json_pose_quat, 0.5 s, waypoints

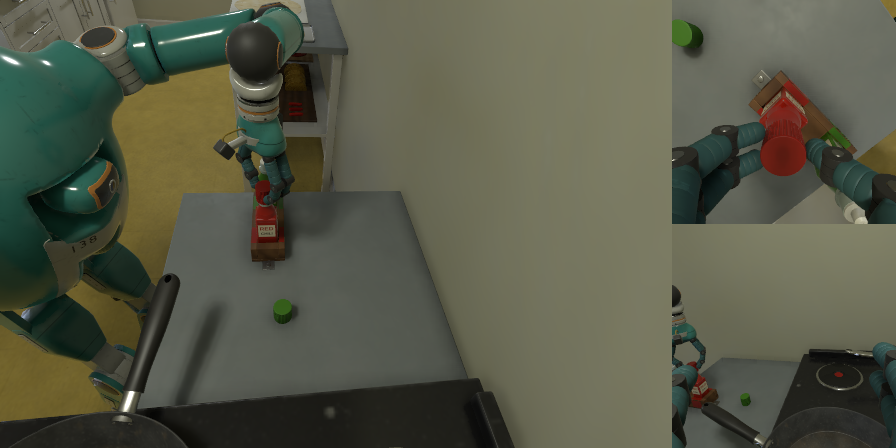R 353 -412 350, 77 64 -7, 64 -77 -6, 126, tips 0 -75 146, 12 74 147, -12 74 147. L 440 99 164, 0 1 -100, -90 44 0, 29, tips 0 24 145, 12 -22 146, -12 -22 146. Base. Camera 654 -358 594, -12 69 -72, 96 26 9
{"right": {"position": [0.353, -0.412, 0.350], "rotation": [0.252, -0.695, -0.227, -0.634], "gripper": 0.126, "thumb": [0.000, -0.075, 0.146], "index": [0.012, 0.074, 0.147], "middle": [-0.012, 0.074, 0.147]}, "left": {"position": [0.440, 0.099, 0.164], "rotation": [0.001, -0.530, 0.848, 0.003], "gripper": 0.029, "thumb": [0.000, 0.024, 0.145], "index": [0.012, -0.022, 0.146], "middle": [-0.012, -0.022, 0.146]}, "base": [0.000, 0.000, 0.000]}

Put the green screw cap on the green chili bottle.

{"right": {"position": [0.353, -0.413, 0.350]}, "left": {"position": [0.440, 0.099, 0.177], "rotation": [0.001, -0.534, 0.845, 0.003], "gripper": 0.045, "thumb": [0.000, 0.032, 0.145], "index": [0.012, -0.031, 0.147], "middle": [-0.012, -0.031, 0.146]}}
